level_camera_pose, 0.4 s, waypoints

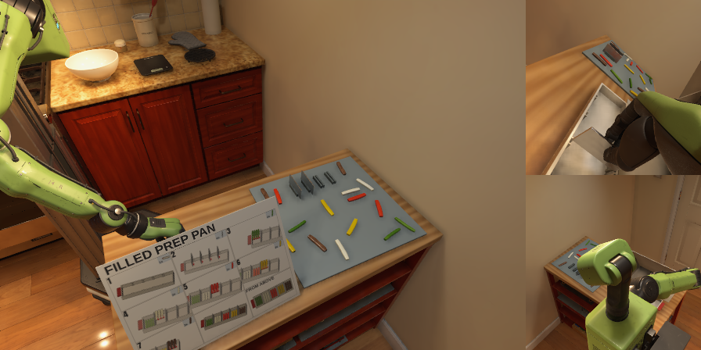R -261 756 491, 12 99 -8, 91 -8 40, 0, tips 15 38 124, 24 52 126, 6 53 125, -10 43 57. Base. Camera 830, -1 69 72, 100 1 0
R435689373512599492591492540000t500500500i500500500m500500500r500500500 B500500500

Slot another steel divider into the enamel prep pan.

R435689372513599491591492540000t500508497i499494498m500496498
